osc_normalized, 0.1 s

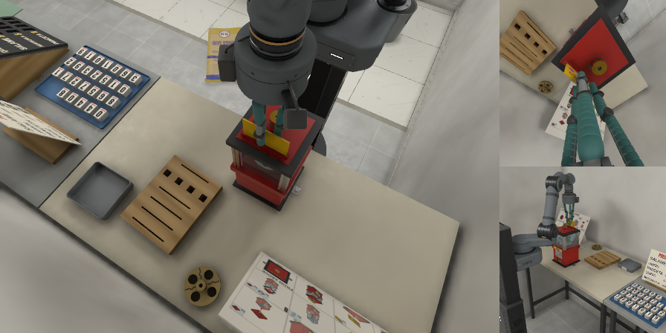R 510 81 325, 1 0 -100, -100 3 -1, 26. Base. Camera 755 191 754, -35 -21 -91, -50 86 -1

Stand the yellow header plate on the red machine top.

[-0.017, -0.001, 0.084, 0.000, 0.000, 0.000, -0.03, 0.000, 0.000, 0.000]
